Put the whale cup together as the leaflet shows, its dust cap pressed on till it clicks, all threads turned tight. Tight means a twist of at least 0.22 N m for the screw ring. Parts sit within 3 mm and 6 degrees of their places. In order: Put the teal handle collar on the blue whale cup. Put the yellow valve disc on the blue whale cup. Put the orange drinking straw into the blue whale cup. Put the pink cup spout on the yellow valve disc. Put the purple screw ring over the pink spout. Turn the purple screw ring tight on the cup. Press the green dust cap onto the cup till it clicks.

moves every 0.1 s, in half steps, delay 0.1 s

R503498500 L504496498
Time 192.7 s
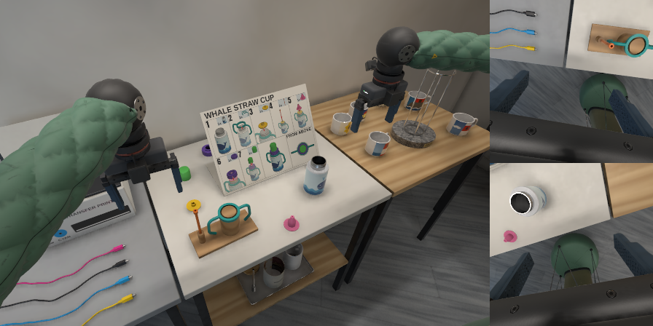C542 R585618420500600500593500537110e709583425 L445613352500600500593500537110e439560225

hold
L502496497
L499498494
L498498493
L496498492
L495496491e500496503
L494498488503502500500e502498501
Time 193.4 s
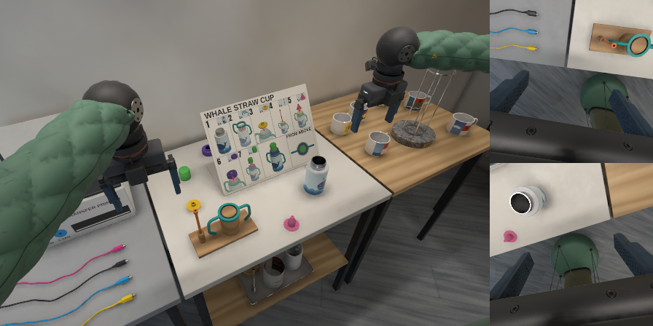C542 R585618420500600500593500537110e709583425 L444613351500600500593500537110e438561224

L494498485e501500498
L492500484e498506496
L491498483501502498500e498506496
L489500481e499506494
L487500480501502498500e499508492
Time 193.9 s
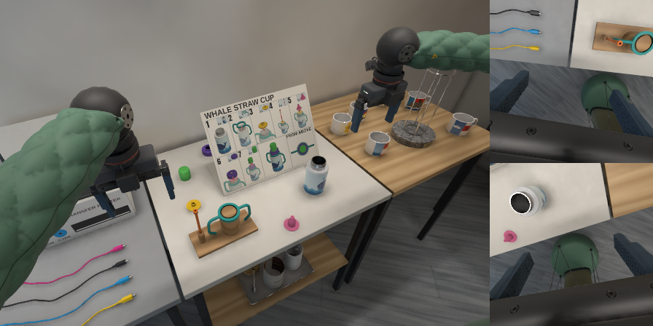C542 R585618420500600500593500537110e709583425 L441614347501600502594498535110e438564219

L487502477e499510492
L487504477501502498500e497512490
L487506477501504498500e497514488
L487506477503504500500e499512489
L486506476503504500500e498516486
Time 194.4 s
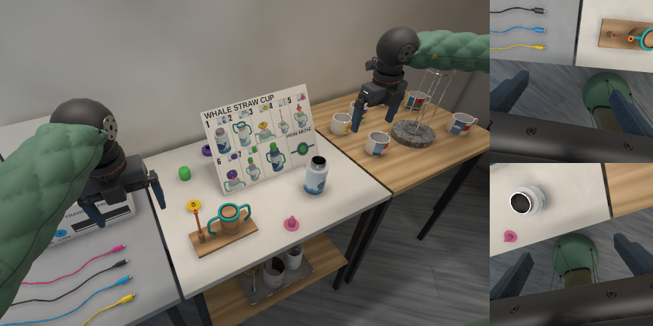C542 R585618420500600500593500537110e709583425 L437616342503600503594496533110e438569213

L486508476502504497500e497520488
L487510475502506497500e495524486
L488512476502506497500e495524486
L490512477502506497500
L489514479502506497500
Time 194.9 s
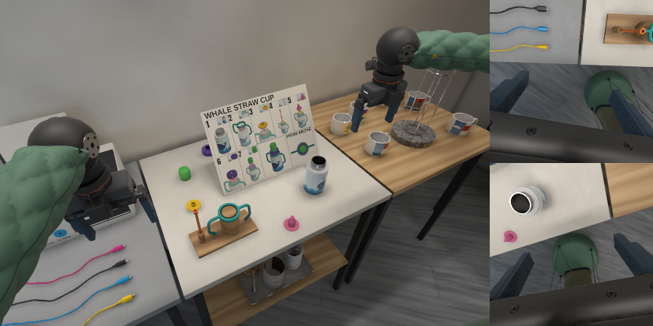C542 R585618420500600500593500537110e709583425 L433619337506600505596493529110e438575208

L490516480502508497500
L492518481502510497500
L493518482502510497500
L497520485502510497500e491536495
L497520488502510497500e487544500
